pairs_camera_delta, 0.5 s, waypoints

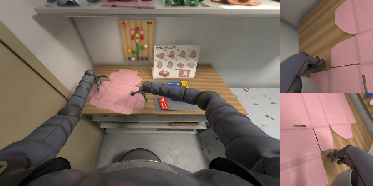R 34 22 790, 19 63 75, -35 -67 65, 96, tips 15 -12 123, 21 106 124, 4 106 125, -13 107 122, -28 104 102. L -374 -62 854, -12 71 70, 23 70 -67, 96, tips 15 12 123, 21 -106 124, 4 -106 125, -12 -107 122, -28 -104 102. Base. Head 0 53. Camera 1449, 0 -61 -80

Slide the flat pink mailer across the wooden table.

R: position x=-1 y=+8 z=+7 rotation rx=+0.1 ry=+0.0 rz=+0.0 thumb thumb_x=+0 thumb_y=+0 thumb_z=+0 | L: position x=+0 y=+8 z=+7 rotation rx=+0.1 ry=+0.0 rz=+0.0 | base forward=+0 left=+0 turn_left=+0.0
